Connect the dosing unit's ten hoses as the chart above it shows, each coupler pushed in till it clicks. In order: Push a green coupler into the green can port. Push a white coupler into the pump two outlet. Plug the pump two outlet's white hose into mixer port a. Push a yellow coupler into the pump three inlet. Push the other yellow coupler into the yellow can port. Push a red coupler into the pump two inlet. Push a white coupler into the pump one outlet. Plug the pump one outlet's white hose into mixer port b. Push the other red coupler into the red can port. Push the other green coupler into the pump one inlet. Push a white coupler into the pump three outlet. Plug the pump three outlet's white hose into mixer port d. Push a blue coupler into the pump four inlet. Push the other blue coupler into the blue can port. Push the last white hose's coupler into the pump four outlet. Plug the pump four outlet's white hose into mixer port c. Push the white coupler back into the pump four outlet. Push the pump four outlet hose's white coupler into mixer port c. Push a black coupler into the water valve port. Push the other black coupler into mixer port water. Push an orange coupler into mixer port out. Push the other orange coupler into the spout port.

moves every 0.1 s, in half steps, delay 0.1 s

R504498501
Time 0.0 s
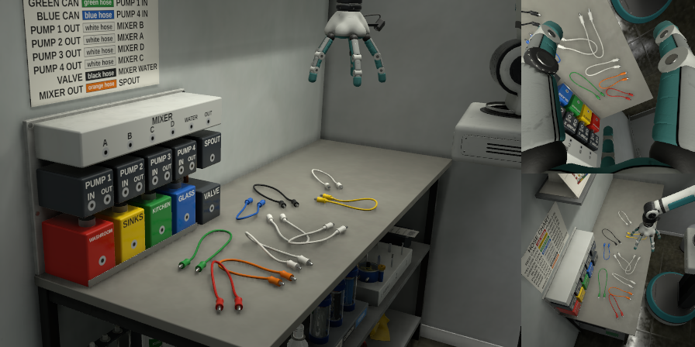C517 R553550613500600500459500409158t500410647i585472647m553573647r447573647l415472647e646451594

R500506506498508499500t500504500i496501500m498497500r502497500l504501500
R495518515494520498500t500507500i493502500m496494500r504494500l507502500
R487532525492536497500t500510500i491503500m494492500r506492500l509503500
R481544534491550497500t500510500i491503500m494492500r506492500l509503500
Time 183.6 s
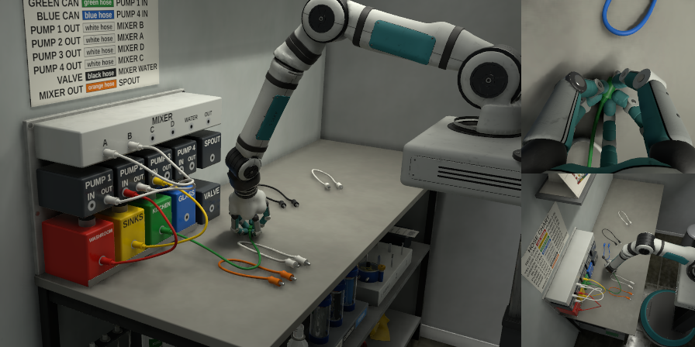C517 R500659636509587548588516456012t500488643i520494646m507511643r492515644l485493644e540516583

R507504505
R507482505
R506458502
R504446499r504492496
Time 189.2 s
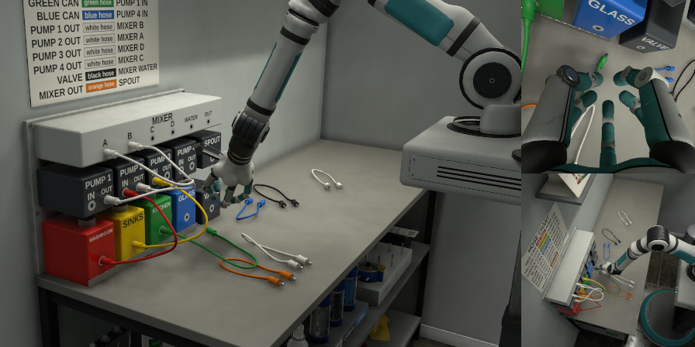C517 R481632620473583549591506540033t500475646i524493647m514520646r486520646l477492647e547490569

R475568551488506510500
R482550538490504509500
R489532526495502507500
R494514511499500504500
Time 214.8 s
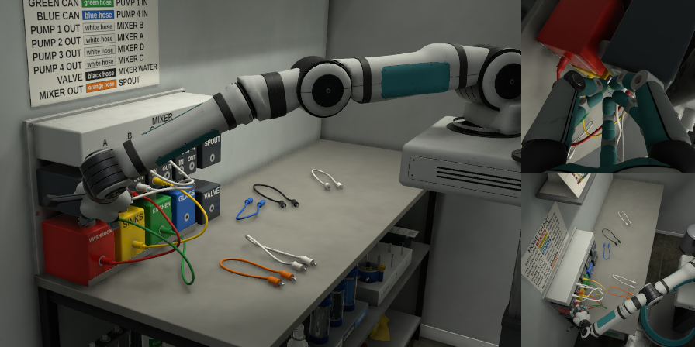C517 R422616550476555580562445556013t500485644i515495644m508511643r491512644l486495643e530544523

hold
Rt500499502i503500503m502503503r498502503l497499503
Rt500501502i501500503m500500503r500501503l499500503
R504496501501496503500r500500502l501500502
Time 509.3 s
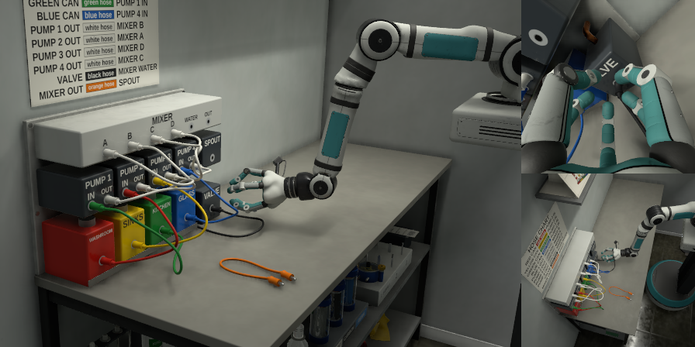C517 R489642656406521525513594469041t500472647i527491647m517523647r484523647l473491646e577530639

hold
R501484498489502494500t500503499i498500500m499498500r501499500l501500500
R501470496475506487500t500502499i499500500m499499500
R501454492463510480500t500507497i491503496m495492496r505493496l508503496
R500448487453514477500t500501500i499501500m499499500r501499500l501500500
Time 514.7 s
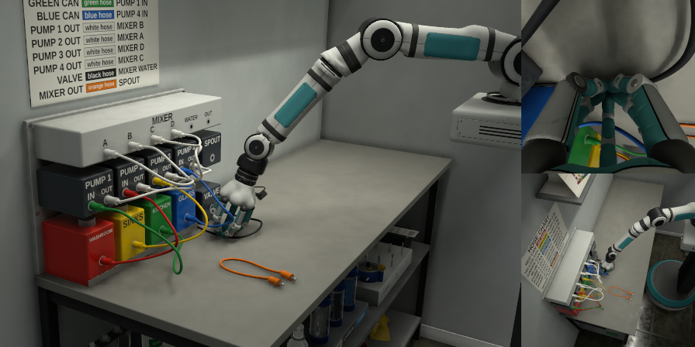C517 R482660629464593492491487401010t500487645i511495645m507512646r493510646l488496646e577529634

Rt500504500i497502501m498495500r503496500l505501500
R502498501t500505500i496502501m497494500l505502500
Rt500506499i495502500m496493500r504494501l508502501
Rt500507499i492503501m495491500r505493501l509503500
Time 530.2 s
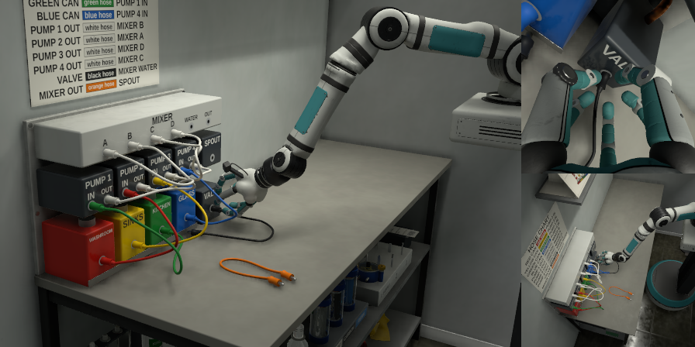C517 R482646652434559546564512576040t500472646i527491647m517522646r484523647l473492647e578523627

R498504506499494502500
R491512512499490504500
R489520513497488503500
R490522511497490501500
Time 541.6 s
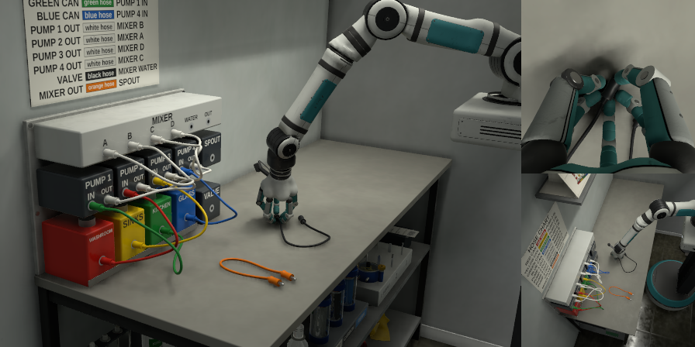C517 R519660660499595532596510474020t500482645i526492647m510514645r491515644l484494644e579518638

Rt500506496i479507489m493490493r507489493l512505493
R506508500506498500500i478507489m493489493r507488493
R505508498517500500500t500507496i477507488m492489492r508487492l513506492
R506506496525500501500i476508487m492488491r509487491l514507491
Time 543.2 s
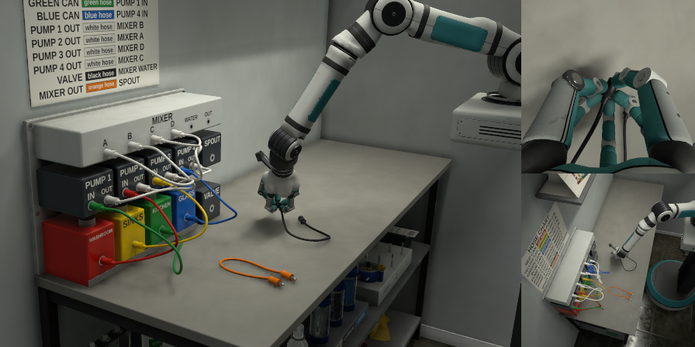C517 R519650659498585553596517477014t500486643i520493645m508512643r492513643l486494643e580514629

hold
R500498500504490501500i486507492
R497498501510478502500
R497498501512470502500r505487493
R497498501511468504500
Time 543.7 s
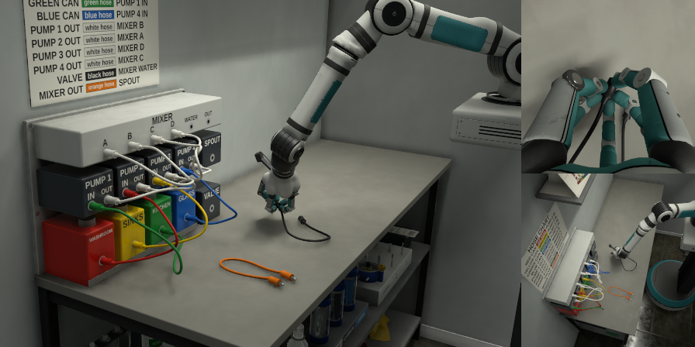C517 R519650659493583556597518486014t500486643i520493645m508512643r492513643l485494643e581514628

R495498502511466504500i486506492m492490492l512508492
R495498502511466504500r506487492l512509492
R497498503508466503500m492490492
R497498503506468502500
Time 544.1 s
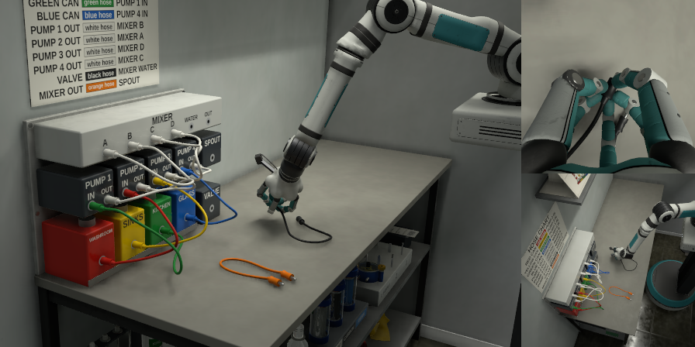C517 R517650660477577559597520512014t500486643i520494645m508512643r491513643l485494643e581512627

R495498502506468502500
R495498502504468501500t499506497
R494498504502470501500t499506497
R494498504500472500500t499506497
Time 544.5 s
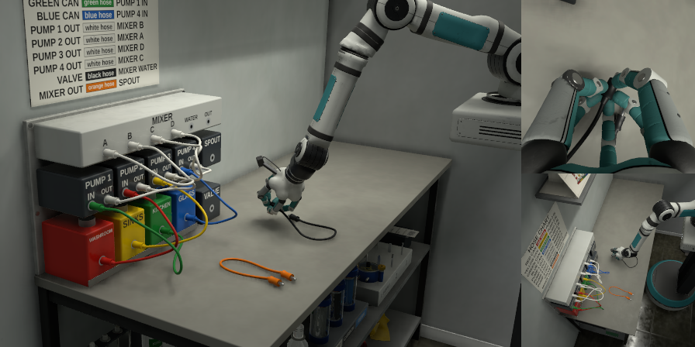C517 R514650660462575554591520537014t500486643i520494645m507512643r491513643l485494643e582510629

R489498500498470499500t499506497l512510492
R480498497497470501500t499506497
R463502491498472499500t499506496r506486491l512510491
R449504483500474500500t499506496
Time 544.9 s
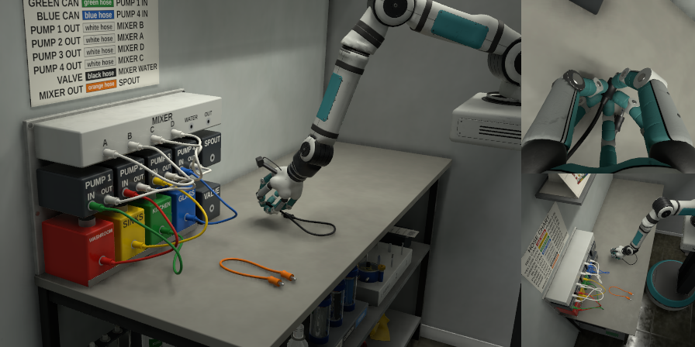C517 R511650660451575544580520556014t500486643i520494645m507512643r491513643l485494643e582509633

R442504479500480500500t500508496i481506490m493488493r509488492l514503493
R441504476500484500500t500510494i479506487m491486490r510486490l517504490
R444504478497488501500t500509496i481506489m492488492r509487492l515503492
R447504481497490501500t500511494i478507487m491487490r510486490l517504490
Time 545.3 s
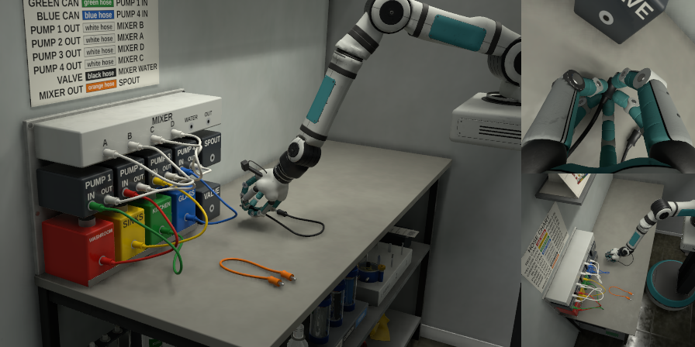C517 R498652655445575536571519568013t500486643i520493646m508511643r491513643l485496643e580514633

R455502488499494502500t500513493i476508485m489485488r511483488l519505488
R464502493499496502500t500509495i480507489m492488492r508487492l514504492
R471502498
R475500499r509487491l515504492
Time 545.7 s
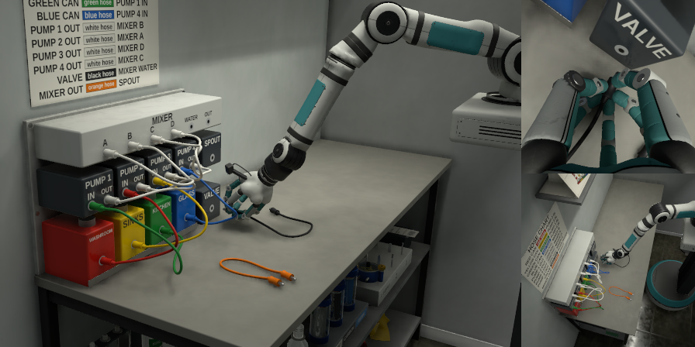C517 R487653652443575532567520571013t500486644i520493646m508511643r492513644l485496643e579520632

R487498500
Rt500510495
hold
hold
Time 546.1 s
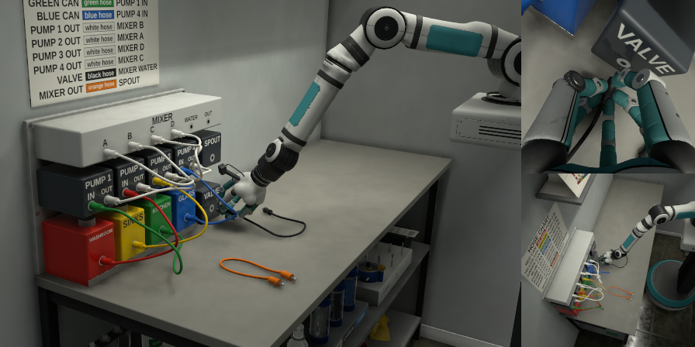C517 R483653652443575532567520572013t500486644i520493646m508511644r492513644l485496644e578522633

hold
R501498503
R501498504
R501496504
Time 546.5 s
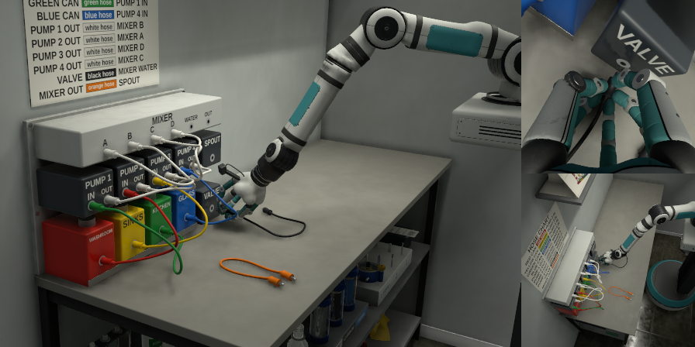C517 R483653652443575532567520572013t500486644i520493646m508511644r492513644l485496644e578522633

R501496503498498499500
R499496502
R499498504
R501498504499500497500
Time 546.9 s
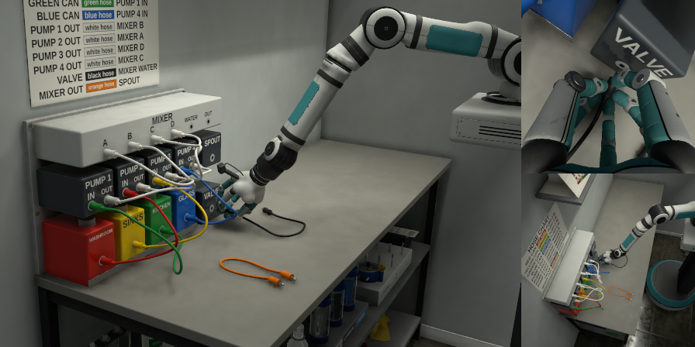C517 R482653652443576531566521572013t500486644i520493646m508511644r492513644l485496644e578522633

hold
R501496503500498500500
R499496502500498500500
R499496504
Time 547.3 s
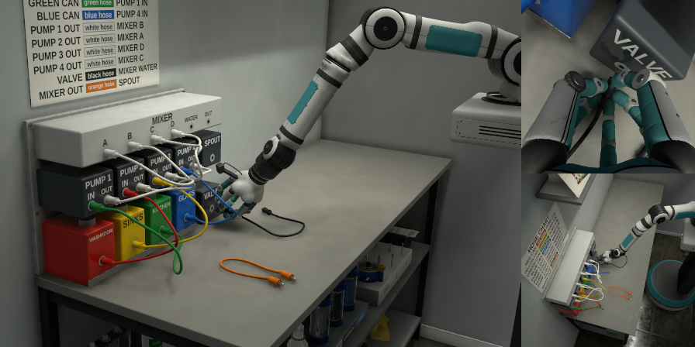C517 R482653653443577530566520572013t500486644i520493646m508511644r492513644l485496644e578523634

R501498504498498499500
R501498503
R499496502
R497496503
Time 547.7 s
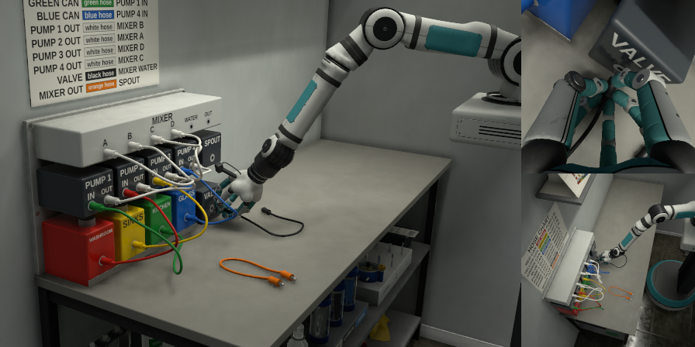C517 R481653653443577529565521573013t500486644i520493646m508511644r492513644l485496644e578523635

R495498507
R495498507
R496498505
R496498505t500512493i477508486m490485489r511484489l518505489
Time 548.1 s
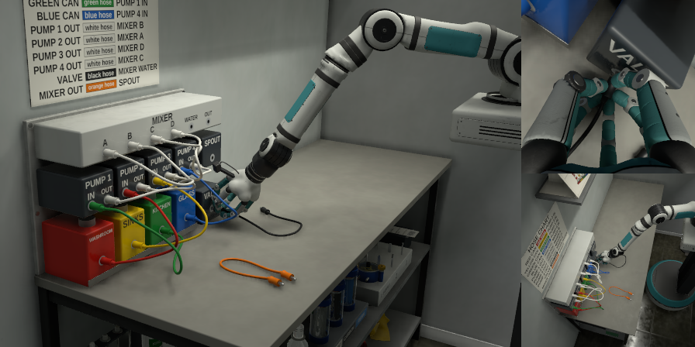C517 R480653654443577529565520573013t500486644i520493646m508511644r492513644l485496644e578524635

R499498504498500499500t500514491i474509483m488483486r512482486l521505486
Rt500516490i472510481m487481484r514480484l523506484
hold
R501500503502500501500t500514492i475509484m488484487r512482486l521505487
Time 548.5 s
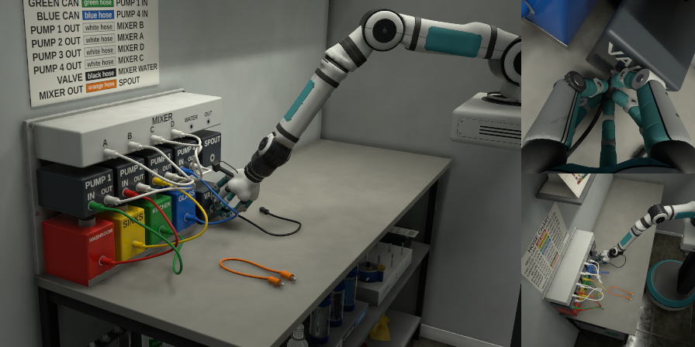C517 R479653654444577529565521573012t500486644i520493646m507511643r492513644l485497644e578524635

R502500505504500506500t500510494i479507487m491487490r510485490l516504490
R503498503506500513500t500508496i482506490m493490493r508488493l513503493
R501496503507500515500t500506497i485506492m494492495r506490494l511502495
R501494503509500516500t500506497i486505493m495493496r505491495l510501496
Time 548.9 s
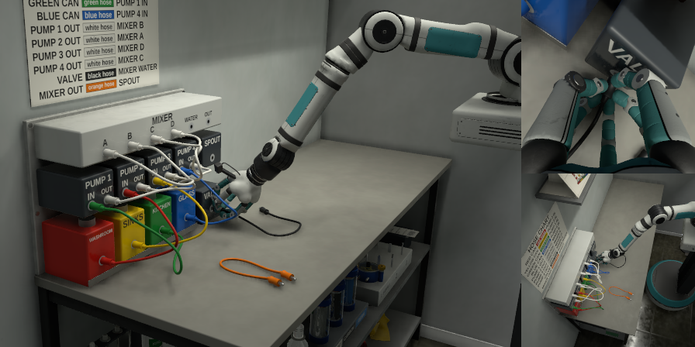C517 R479653654439573531564522574013t500486644i520493646m508511644r492513645l485497644e578525635

R501492504513502522500t500505497i487505493m496494496r505492495l509501496
R499492504515502529500t500505498i488505494r505493496
R497492503516500533500i489505494m497495497r504493496l508501497
R499498502516500533500t500504498r504494497l507501497
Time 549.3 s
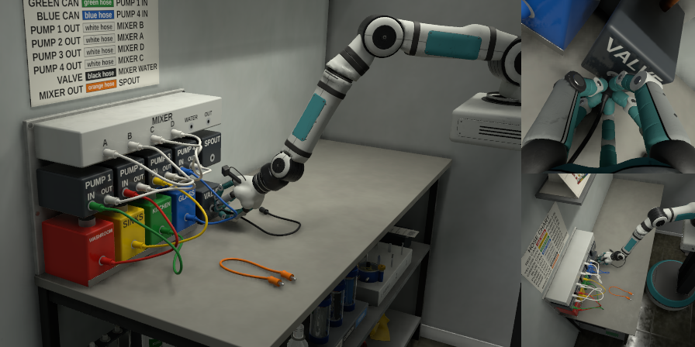C517 R479653654429559538560525576013t500485645i514495644m508510644r491513645l485496644e577528632

R497500501517500534500i496501498
R497498503516500531500i498501499m497496498
R496494505511500521500
R494492504
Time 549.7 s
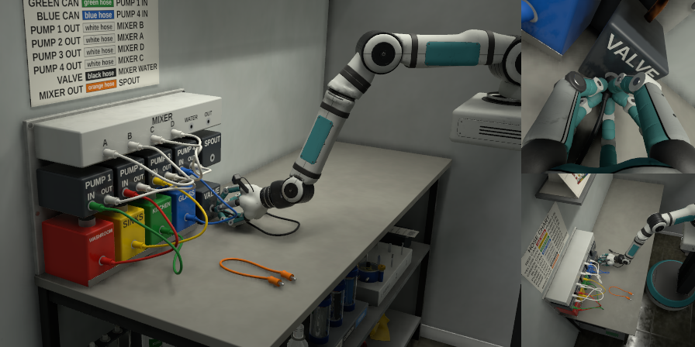C517 R480654654418538543555528579013t500485645i513496643m508510644r492513645l485496644e577537630

Rr503494497l506501498
Rt500503498
hold
Ri499500499
Rt500506497i496501497m495494495r505491495l509503495
R497494503500500500500t500514492i485505490m488485487r511483487l520506487
R499496502t500522485i475508481m482477476r517474476l530509477
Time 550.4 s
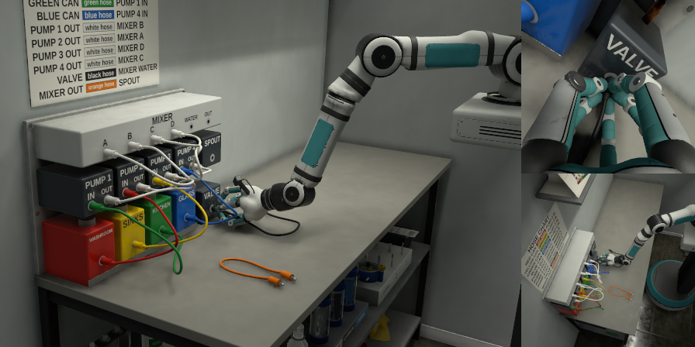C517 R479653654418536543554528579013t500485645i513496643m508510644r492513645l485496644e577539630

R499496504500502500500i476508481m482476476r518474475l530509477
R493496506r517474476
R490494509t500521485i475508480
R488494510
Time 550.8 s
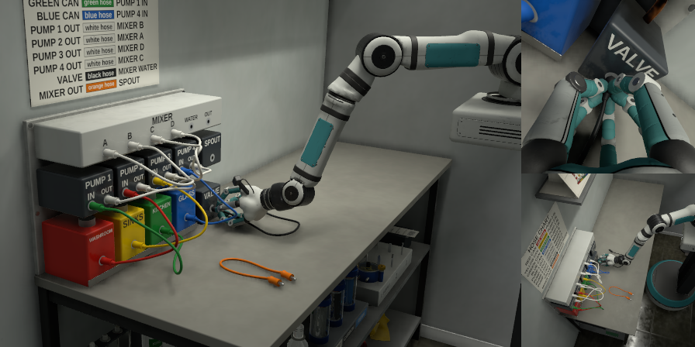C517 R479654654418537544555528579010t500487644i512496642m507509643r492512644l486496643e577539629

R485494512
R483492513
R485492512499500502500
R485492512
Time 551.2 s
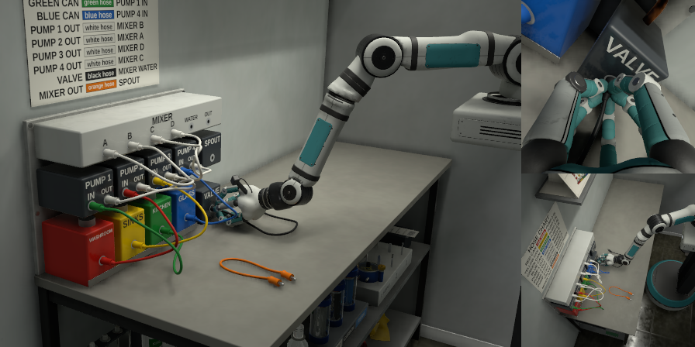C517 R478653655418538544555528579010t500487644i511496642m507509643r492512644l486496643e577539630

hold
hold
R496496505t500511493i486505491m491487490r510486490l516505490
R506496500500500500500t500501500i499500500m500499500r500499500l501500500
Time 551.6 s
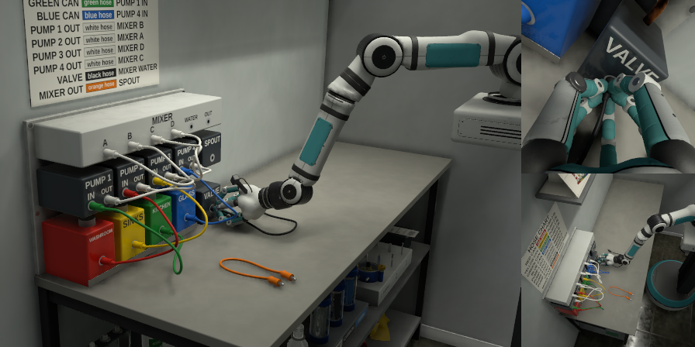C517 R478653655418538543554528579010t500487644i511496642m507509643r492512644l486496643e577539630

R509498499t500499500i501500500m500501500r499500500l499500500
Rr499501500
R506498500t500500499i501500499m500500499l500500499
Rt500500499m500501499r499501499l499500499
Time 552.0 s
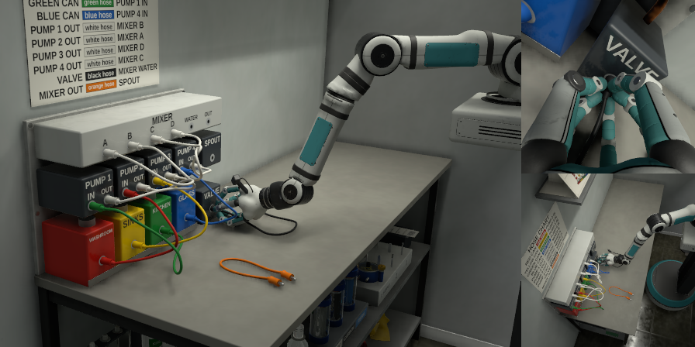C517 R479653655418538543555528579014t500484645i513495643m508510644r491513645l484496644e576538630

Rt500496499i505499500m503504500r497504500l495499500
Rt500490500i511497502m506510501r494508501l490497502
Rt500489501i511497503m507510503r494507502l491497503
Rt500493502i508498503r495506502
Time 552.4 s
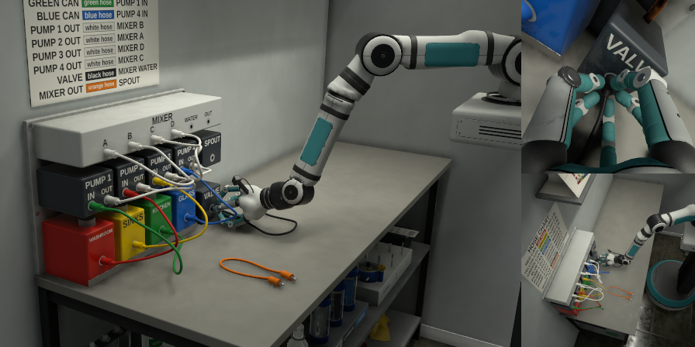C517 R479654655418538543555528579028t500477645i520493644m512516644r488518645l478494644e577538630

R503496499i504499502m503504501l497498501
R503494499m501502501l498499501
Rl499499501
hold
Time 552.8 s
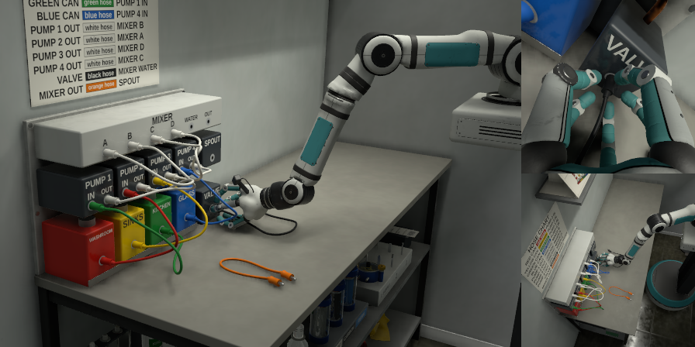C517 R479653654418538543555528579039t500472647i526492646m516522646r484522646l474492646e577538630

Rm500501500
hold
R509490499501502496500t500503500i498501501m498498500r501498501l503501500
R518476492505506491500t500506497i493502497m495493496r504493497l509503496
R530458483508512484500t500501500i499500500m500499500r500499500l502500500
R540444478509516476500t500501500i497501499m499498499r502497499l503501499
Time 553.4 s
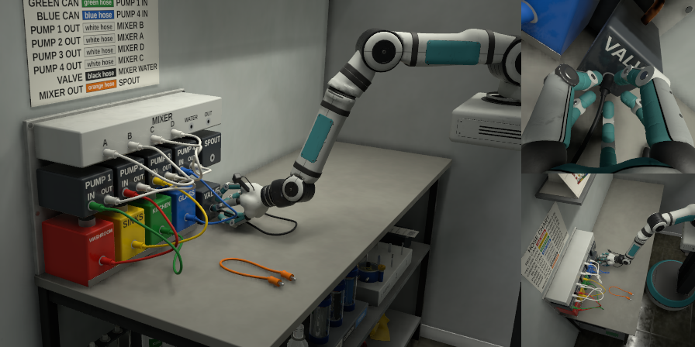C517 R481651654420540545557524579034t500475646i524493646m514520646r485520646l477493646e577535628

R548434479507520469500t500508497i488504495m493490495r508490495l512504495
R555434484502524465500t500500501i501500501m501501501r500501501l499500501
R558452504497526463500t500502499i498501499m499498499r502498499l502501499
R560478535490530462500t500496502i507498503m504506503r496506503l493497503
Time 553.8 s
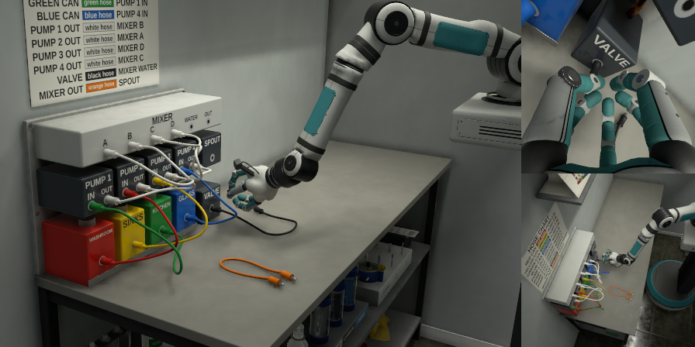C517 R491639649438553558571507570021t500480644i516495643m510514643r490514644l484495643e581517621

R561500561483534464500r497504502l495498502
R561512573477536464500m502503502
R559518577469536467500i502499501
R553518577463534474500
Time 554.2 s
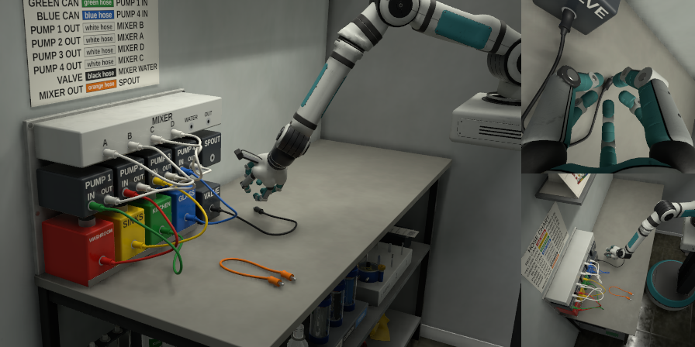C517 R505638660469573561585492552032t500476646i522493646m514519646r486519646l477493646e582508627

R529522566461528484500
R495532547464522493500
R474532529470516500500
R473526516478510503500
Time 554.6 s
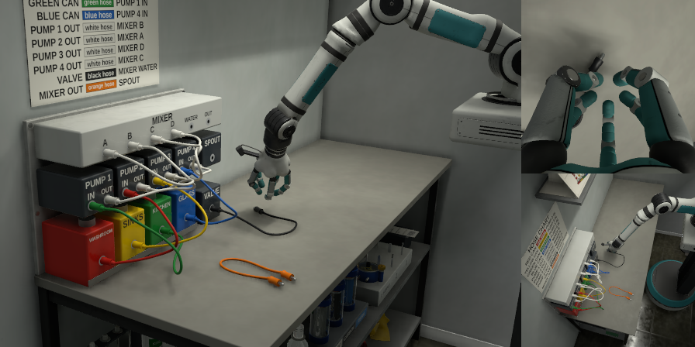C517 R511645673491590542593493535033t500476646i523493646m514520646r486520647l477492647e582510641

R482514508486504503500
hold
R501498503
R504498501
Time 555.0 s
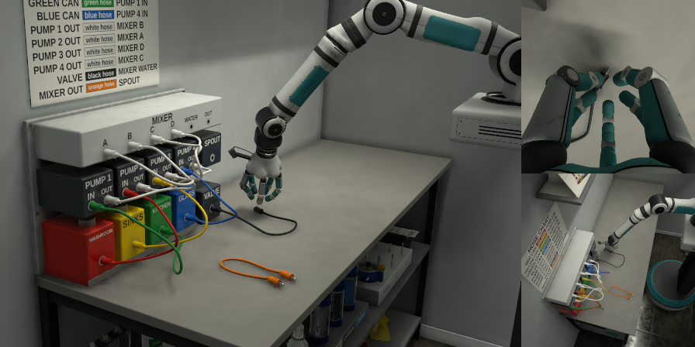C517 R506649675491594532595498531033t500476646i523493646m514520646r486520647l477492647e581515646

hold
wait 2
R504500501
hold
hold
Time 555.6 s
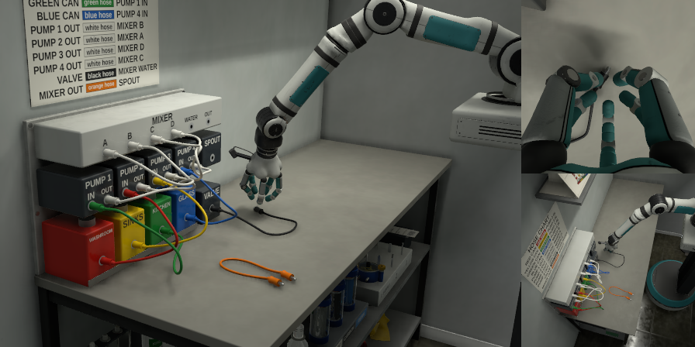C517 R506649676491594532595498531033t500476646i523493646m514520646r486520647l477492647e581515646

hold
R503514499
R503532499500502500500
R502540501
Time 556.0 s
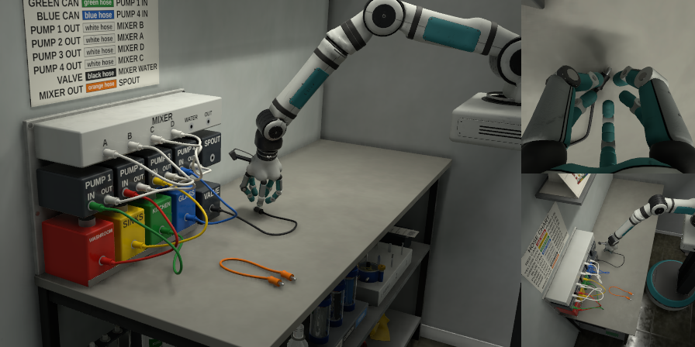C517 R507652675491594532595498531033t500476646i523493646m514520646r486520647l477492647e581516646

R502536501
R502532501
R503526499
R504516501t500501500i499500500m499499500r501498500l499500501
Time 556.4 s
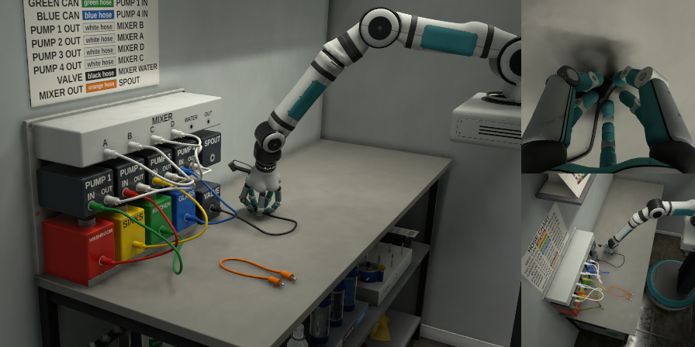C517 R506659675492594533595498530032t500476646i523493647m514520646r487520646l480494645e579523646

Rt500504500i499500500m497496500r501496501l501500502
Rt500504500i499500500
Rt500500499i498500499m500499499r498500500l496499502
R506512502t500504498i490502496m496495496r501495497l502501499
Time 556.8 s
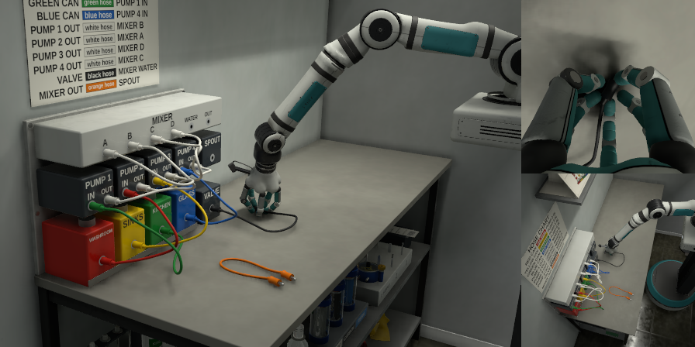C517 R506659675491594533595498531024t500479646i525493647m512517646r490517646l483495644e579524646

Rt500510494i481505491m491488491r507487492l510503494
Rt500516491i472508484m486482486r512480486l519506488
Rt500511493i473508485m490486489r511482488l518506489
R506510500500500500500t500507496i475508486m491488491r510484489l516507490
